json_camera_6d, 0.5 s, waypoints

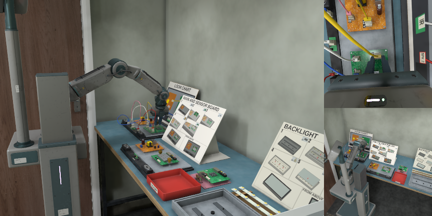R -29 99 1998, -15 85 51, 91 -9 41, 19. Base. Camera 1431, 0 -97 -23
{"arm": {"position": [-0.029, 0.099, 1.998], "rotation": [-0.394, -0.525, 0.754, 0.907, -0.093, 0.410], "gripper": 0.019}, "base": [0.000, 0.000, 0.000]}

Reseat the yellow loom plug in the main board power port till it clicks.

{"arm": {"position": [-0.030, 0.096, 1.997], "rotation": [-0.394, -0.529, 0.751, 0.908, -0.096, 0.408], "gripper": 0.000}, "base": [0.000, 0.000, 0.000]}
